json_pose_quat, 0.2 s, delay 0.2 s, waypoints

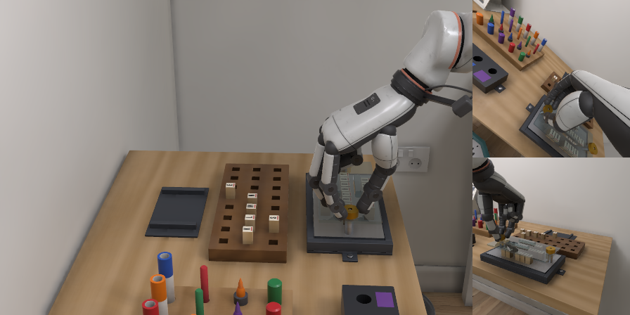R 340 -293 77, 1 -1 -100, 98 -22 1, 16, tips 20 49 175, 35 87 178, 8 86 177, -14 61 80, -31 59 72. Base. Camera 781 586 642, -25 -86 -44, -96 28 -2
{"arm": {"position": [0.340, -0.293, 0.077], "rotation": [0.008, 0.781, 0.625, -0.002], "gripper": 0.016, "thumb": [0.020, 0.049, 0.175], "index": [0.035, 0.087, 0.178], "middle": [0.008, 0.086, 0.177], "ring": [-0.014, 0.061, 0.080], "little": [-0.031, 0.059, 0.072]}, "base": [0.000, 0.000, 0.000]}

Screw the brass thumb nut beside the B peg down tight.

{"arm": {"position": [0.341, -0.293, 0.078], "rotation": [0.008, 0.783, 0.622, -0.001], "gripper": 0.018, "thumb": [0.020, 0.048, 0.176], "index": [0.035, 0.089, 0.178], "middle": [0.008, 0.087, 0.177], "ring": [-0.014, 0.062, 0.079], "little": [-0.030, 0.059, 0.073]}, "base": [-0.001, 0.000, 0.000]}
